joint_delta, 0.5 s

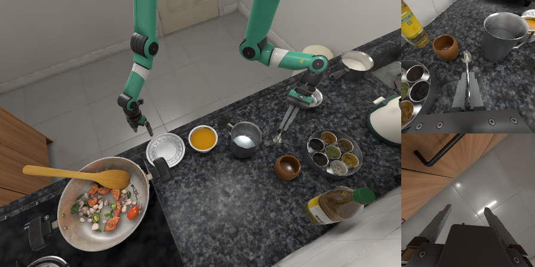R joints 17 15 42 0 -55 -17, 288 -286 698, 4 -1 -100, 1 -100 1, 80. L joints 78 -13 111 -136 98 -86, 203 354 900, 67 -18 -72, -25 -97 1, 5. Torso joints 384. Base. Camera 678 197 1595, -45 -19 -87, -30 95 -5

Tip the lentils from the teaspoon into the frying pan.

L399590532380428890495
